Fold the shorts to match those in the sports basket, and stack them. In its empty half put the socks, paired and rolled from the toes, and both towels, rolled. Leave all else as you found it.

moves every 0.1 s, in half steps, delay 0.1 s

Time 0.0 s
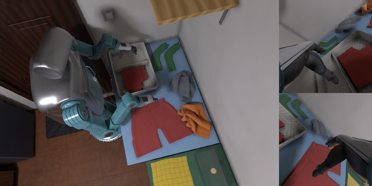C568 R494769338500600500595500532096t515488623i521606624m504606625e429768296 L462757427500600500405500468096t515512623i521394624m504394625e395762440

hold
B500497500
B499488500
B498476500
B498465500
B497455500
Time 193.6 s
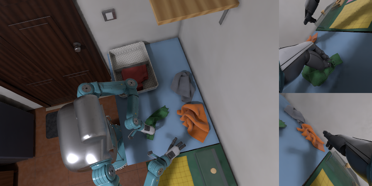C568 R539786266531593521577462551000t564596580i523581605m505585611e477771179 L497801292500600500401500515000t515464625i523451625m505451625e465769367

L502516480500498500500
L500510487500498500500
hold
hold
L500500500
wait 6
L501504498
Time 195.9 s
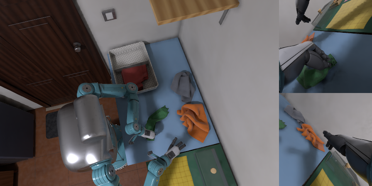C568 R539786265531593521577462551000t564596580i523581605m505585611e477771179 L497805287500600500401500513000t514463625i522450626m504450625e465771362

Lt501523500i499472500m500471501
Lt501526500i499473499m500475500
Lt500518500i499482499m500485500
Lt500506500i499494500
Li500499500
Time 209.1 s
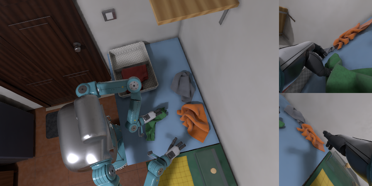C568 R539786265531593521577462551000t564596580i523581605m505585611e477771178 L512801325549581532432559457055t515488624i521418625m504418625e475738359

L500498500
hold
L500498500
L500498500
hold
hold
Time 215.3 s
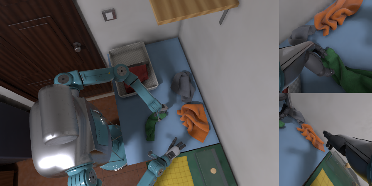C568 R539786265531593521577462551000t564596580i523581605m505585611e460747186 L515798327472594482421466449055t515488624i521418625m504418625e457716368

L517498512512500483500m500497500
L519498512514500477500
L520498511514500475500
L518502510514500477500
L514512509513500479500
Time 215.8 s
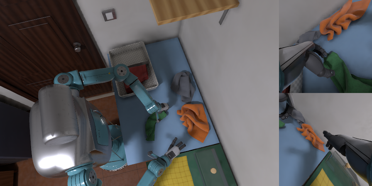C568 R539786265531593521577462551000t564596580i523581605m505585611e460747186 L520798331487599491417484447062t515492624i521415625m504415625e457715368

L510522507512500483500
L507528504508500488500
L502528501
L500524500
L500518500501500498500
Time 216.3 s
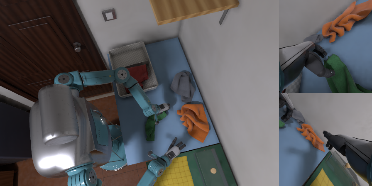C568 R539786265531593521577462551000t564596580i523581605m505585611e460747186 L523803332499600500416499446062t515492624i521415625m504415625e457719365

hold
L500502500
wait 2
L500502500
L500504500
L500504500
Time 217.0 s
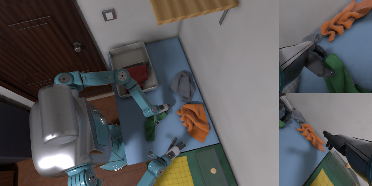C568 R539786265531593521577462551000t564596580i523581605m505585611e460747185 L523806333500600500416500446062t515492624i521415625m504415625e457721364

L500504500
L500504500
L500506500
hold
L500504500
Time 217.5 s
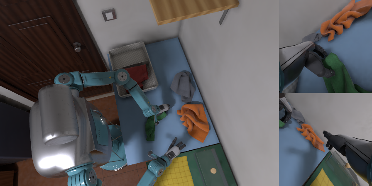C568 R539786265531593521577462551000t564596580i523581605m505585611e460747185 L523807333500600500416500446062t515492624i521415625m504415625e456722364

L500504500
Lt501499500
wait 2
L498504499t501494500i500505500m500505500
L496504499
L494504498m500505500
L496504499t501495500i500505500m500505500
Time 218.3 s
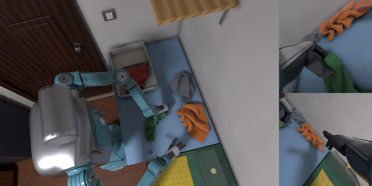C568 R539786265531593521577462551000t564596580i523581605m505585611e460747186 L522807332500600500416500446057t514490624i521418625m504418625e456722364

L497504497t500495500i500505500m500505500
L495504496i500505500m500505500
L495504496t501495500i500505500m500505500
L494504498t501495500i500505500m500505500
L494504498i500505500m500505500
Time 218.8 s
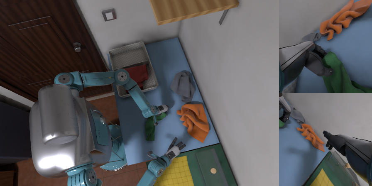C568 R539786265531593521577462551000t564596580i523581605m505585611e460747186 L521807331500600500416500446045t514485624i521425626m504425625e456722364

L494504498t501496500i500506500m500505500
L494504498t501496501i500506500m500505500
L494504498t501496501i500506500m500505500
L496504499t501496500i500506500m500505500
L496504499t501495500i500506500m500505500
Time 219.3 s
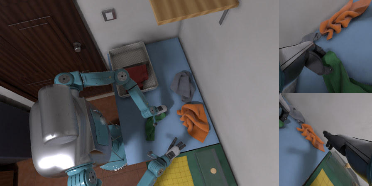C568 R539786265531593521577462551000t564596580i523581605m505585611e460747185 L520807331500600500416500446030t514479624i521435626m504434625e456722364

L495506496t501495500i500506500m500505500
L495504496i500506500m500505500
L494504498t501495500i500506500m500505500
L496504499t501495500i500506500m500505500
L494504498t501495500i500507499m500505500
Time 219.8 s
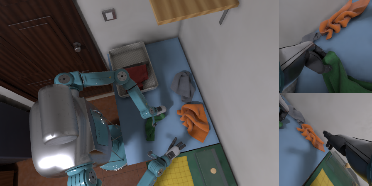C568 R539786265531593521577462551000t564596580i523581605m505585611e460747185 L519807330500600500416500446017t514474624i521443626m504440625e456722364

L494504498t501495500i500507499m500505500
L496504499t501495500i500506499m500505500
Lt501495500i500505499m500505500
Lt501494500m500505500
Lt501493500m500506500
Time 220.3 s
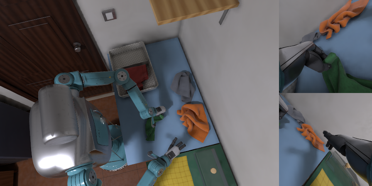C568 R539786265531593521577462551000t564596580i523581605m505585611e460747185 L518807329500600500416500446005t514469625i522450625m504447626e456722365

Lt501492498i499504498m500502498
Lt503482494i498511495m500506496
Lt504472489i497518492m501509494
Lt504470488i497519491m501511495
hold
